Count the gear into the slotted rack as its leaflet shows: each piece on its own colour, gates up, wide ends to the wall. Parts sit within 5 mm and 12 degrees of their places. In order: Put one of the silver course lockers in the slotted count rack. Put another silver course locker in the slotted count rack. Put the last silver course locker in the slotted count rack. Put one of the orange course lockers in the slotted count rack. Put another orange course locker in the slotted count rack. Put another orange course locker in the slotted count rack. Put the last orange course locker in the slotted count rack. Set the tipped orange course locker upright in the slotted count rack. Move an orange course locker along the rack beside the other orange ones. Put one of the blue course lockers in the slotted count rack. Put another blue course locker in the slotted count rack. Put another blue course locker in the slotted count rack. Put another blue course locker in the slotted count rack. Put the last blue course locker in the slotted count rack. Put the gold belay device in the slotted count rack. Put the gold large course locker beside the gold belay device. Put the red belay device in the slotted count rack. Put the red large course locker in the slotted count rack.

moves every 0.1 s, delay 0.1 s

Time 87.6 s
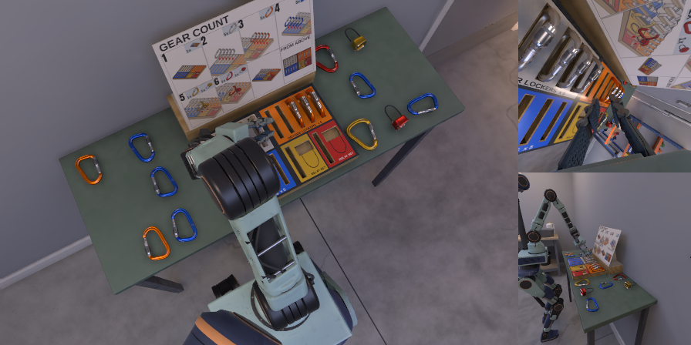C571 R504751369556560557501431572024e493633296

R457497451525532513500
R457498452525532513500
R457499454524532514500
R456500454525532515500
R454502454525532514500
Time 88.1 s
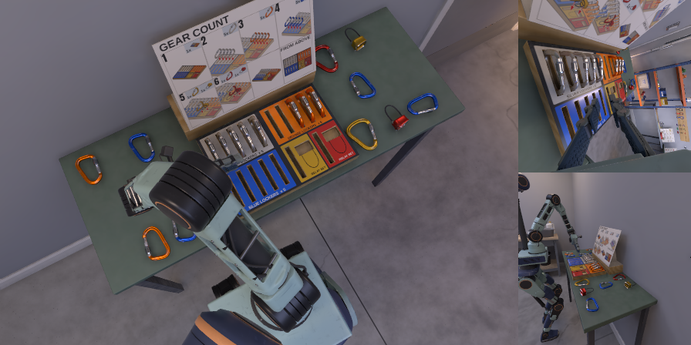C571 R481749343572553546550416519024e476638294

R454502454525531514500e471517494
R455503454525531514500
R455504454525532515500
R455506454525532514500
R456508455525531514500
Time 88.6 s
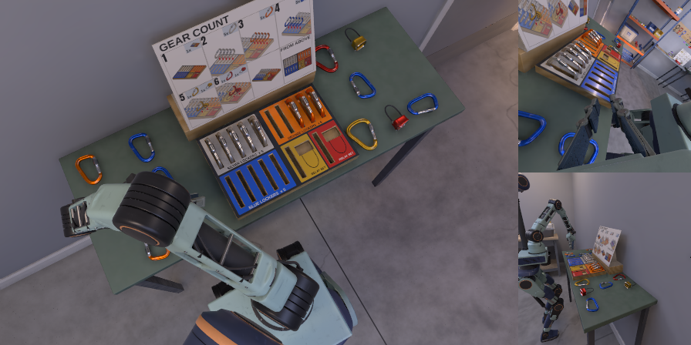C571 R456750317578556527561440448024e460646288

R455511456525530514500
R457514457523529514500
R462519462520526513500e483513487
R469522469517522510500e483513484
R478526479512515507500e483514478
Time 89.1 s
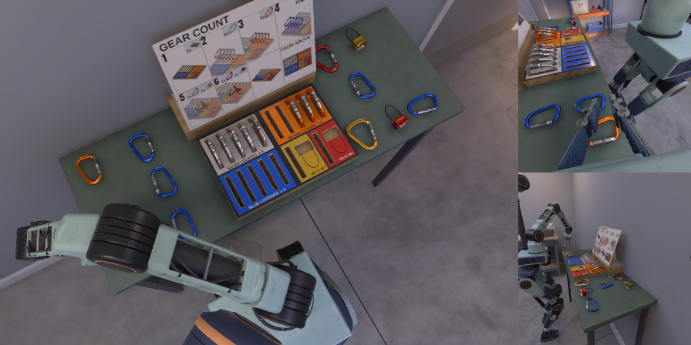C571 R434756294573567512529485405024e449653279

R486527487508509505500e485513477
R494521494e490510484
R498513498e494506491
R500507500500500501500e498502496
hold
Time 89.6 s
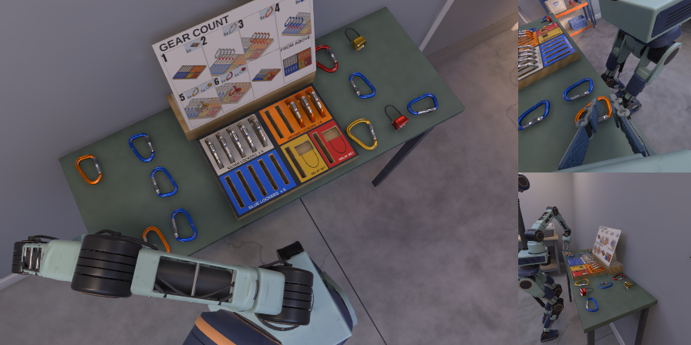C571 R427768288570570510514500401024e442660270

hold
hold
R501504500
R503510499e496504494
R503515499e494507488
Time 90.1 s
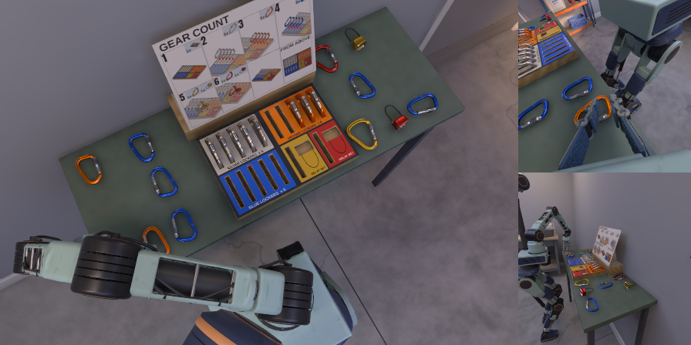C571 R427769288570571510514500401024e442660269

R503516498e493509487
R502513499e494508489
R501509500e496505492
hold
hold
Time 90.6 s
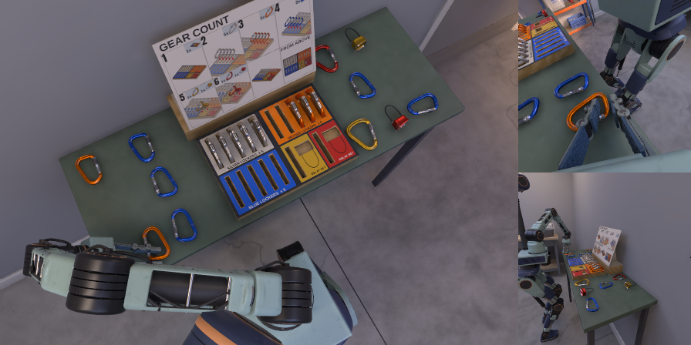C571 R428776287570571510514500401024e439664264

R500500500
R500500500500500500476
hold
hold
hold
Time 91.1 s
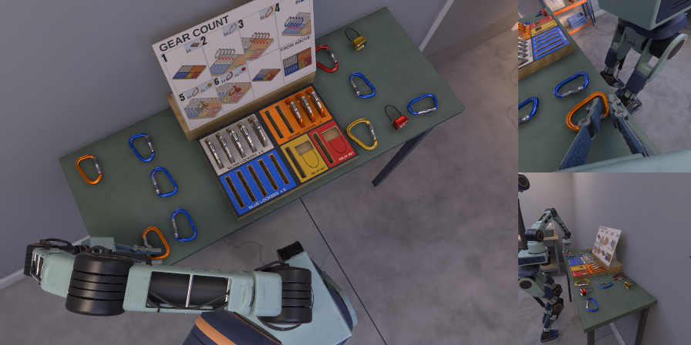C571 R428776287570571510514500401011e438664264

hold
hold
hold
hold
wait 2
R500493500e502497493
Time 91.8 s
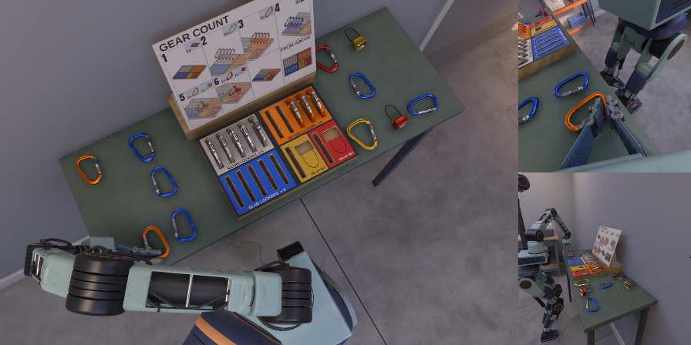C571 R428776287570571510514500401008e438664264

R500484500e505492488
R502471503499498499500
R507461509496495497500
R515455520491489494500
R524456530485482491500
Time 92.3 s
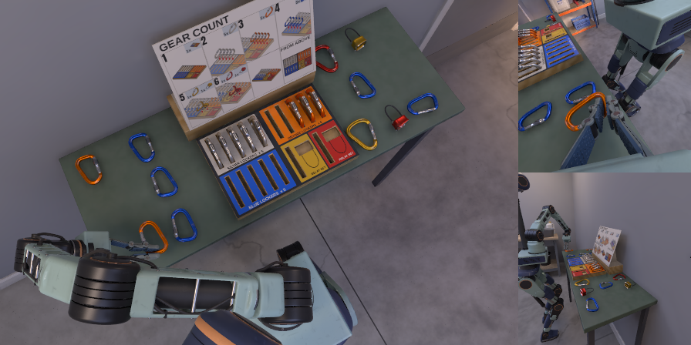C571 R430762290571570511520495402008e443658261

R530464539481477488500
R535471547478473486500
R538479550477471485500
R539485551476470485500
R539491551475469485500
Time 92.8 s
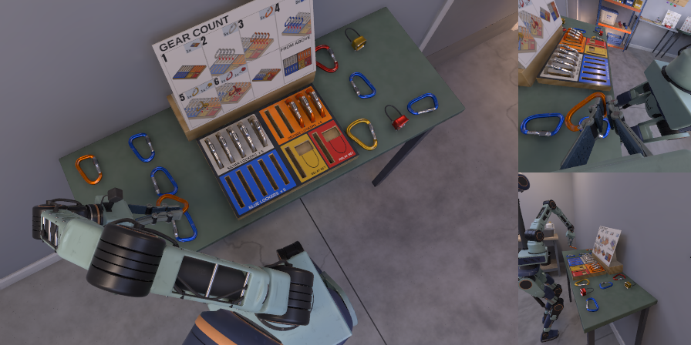C571 R449745314578559521555452432008e454647271

R539494552475469485500
R539497552475469486500
R539499552475469486500
R539500552475468486500
R538500552475468486500
